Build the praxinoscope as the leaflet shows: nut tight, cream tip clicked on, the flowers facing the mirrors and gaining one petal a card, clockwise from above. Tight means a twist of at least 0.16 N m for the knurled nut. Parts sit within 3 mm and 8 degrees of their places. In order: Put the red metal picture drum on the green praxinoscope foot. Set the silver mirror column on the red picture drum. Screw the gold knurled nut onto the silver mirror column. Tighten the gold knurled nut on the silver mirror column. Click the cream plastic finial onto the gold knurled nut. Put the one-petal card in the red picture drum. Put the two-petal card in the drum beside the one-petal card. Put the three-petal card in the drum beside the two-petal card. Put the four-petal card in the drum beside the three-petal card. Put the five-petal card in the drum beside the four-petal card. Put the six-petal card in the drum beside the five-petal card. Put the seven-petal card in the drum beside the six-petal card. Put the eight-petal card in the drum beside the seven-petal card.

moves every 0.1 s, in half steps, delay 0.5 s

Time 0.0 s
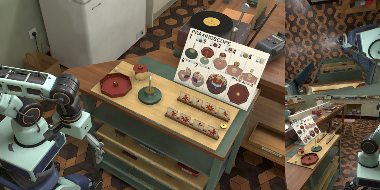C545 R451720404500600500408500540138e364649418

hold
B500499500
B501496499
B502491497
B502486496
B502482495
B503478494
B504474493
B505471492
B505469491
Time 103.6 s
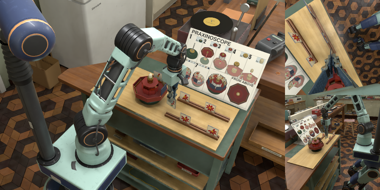C545 R535768514500600500430500429001e494647454

R476488521502574501500
R476492521502576501500
R475494520500576500500
R475498520500576500500
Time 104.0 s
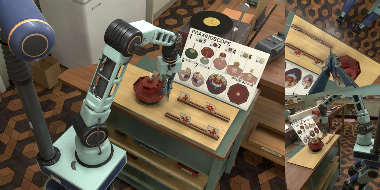C545 R530758518500600500403500477001e487644456

R476500521500574500500
R476504521500576500500
R475512520500574500500
R479526516502562501500
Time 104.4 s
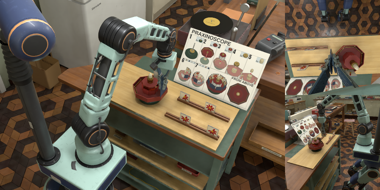C545 R524755523500600500408500540001e482643458

R487540511502544501500
R493548508500524500500
R498546503
R498530499e515508506
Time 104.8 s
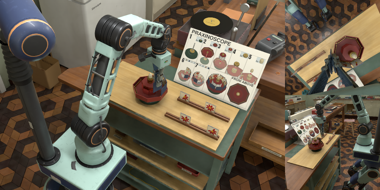C545 R518755528501600500444501583001e480643461

R501514498
hold
hold
hold
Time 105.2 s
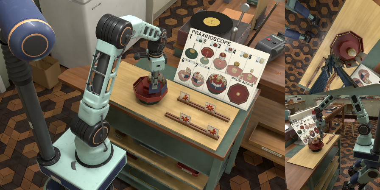C545 R515763530500600500475500597001e480645466

hold
R499508497
R499518497
R500518496500502500500
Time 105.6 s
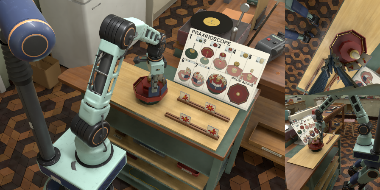C545 R515767530500600500475500597001e482646467

R500514496
R502512497
R501514498
R500514500
R500512500
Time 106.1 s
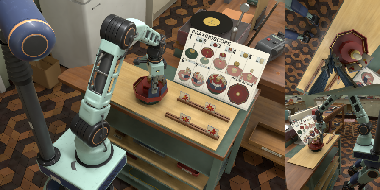C545 R515769530500600500476500597001e483647467

R500508500
hold
hold
hold
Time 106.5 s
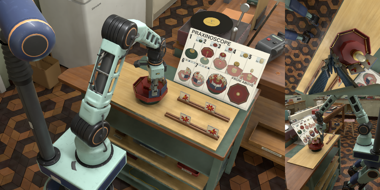C545 R515772529500600500476500597001e484647468

R499500502500500500510
hold
hold
hold
hold
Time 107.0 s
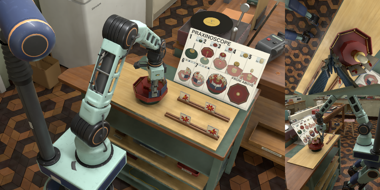C545 R515774529500600500476500597001e484648469

hold
hold
R500476500500500500506
R504452500500494500500
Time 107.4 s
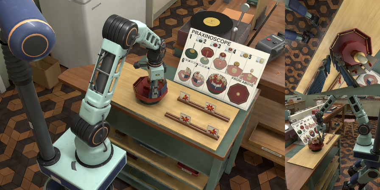C545 R515774530500600500476500597016e484648469

R517448503500470500500
R533462507500444500500
R542478511500432500500
R542488511500428500500
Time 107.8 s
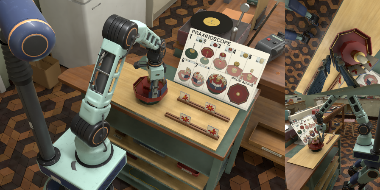C545 R515773530500600500476500597016e484648469

R542494511500428500500
R545498510500426500500
R542502511500426500500
R542502511500426500500
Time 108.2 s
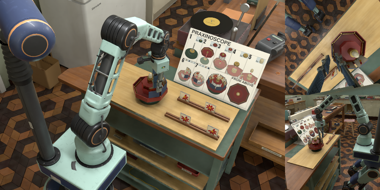C545 R519764530501600500456500590022e484646465

R542504511500426500500
R545506510500426500500
R542510511500426500500
R542514511501426498500
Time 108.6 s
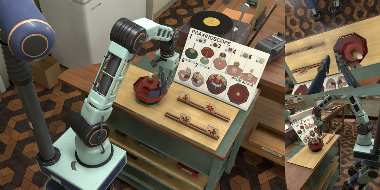C545 R529762533500600500412500548022e491649466

R542518511501426498500e547532499
R544520512500426500500
R545530510500426500500
R542540511501430498500
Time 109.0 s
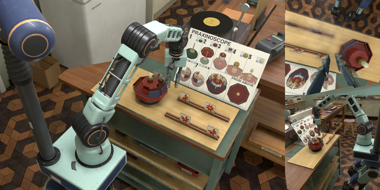C545 R537763535499600500400499501022e499654467

R534556508501442498500
R524570507501458498500
R512570503501476498500
R504554500
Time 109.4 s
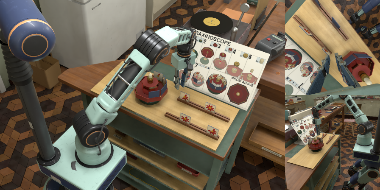C545 R548767538499600499419499442022e509661467

R500528500
R500512500
hold
hold
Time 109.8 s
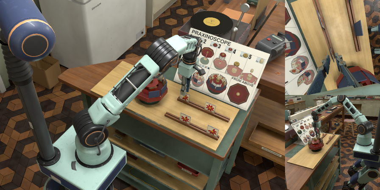C545 R554778540500600499445499417022e518671469

hold
R500498500500500500478
hold
hold
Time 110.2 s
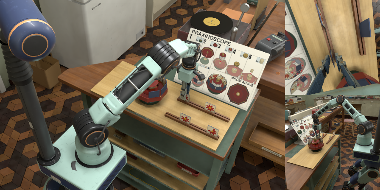C545 R555786540500600500448500415022e520674471

hold
hold
hold
hold
hold
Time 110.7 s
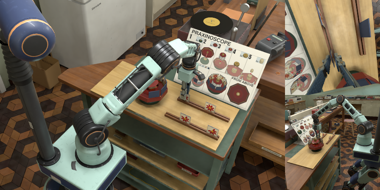C545 R555786540500600500448500415018e520674471

R500474500
R496444500500504500500
R487416499500520500500
R476408498500538500500
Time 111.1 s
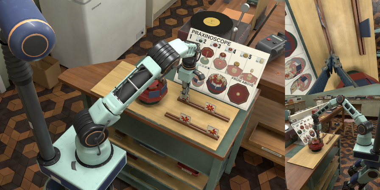C545 R555786540500600500448500415001e520674471

R467416497499556502500
R459434495499568502500
R455452494499574502500
R455462494500574500500
R455472494499576502500e462470494
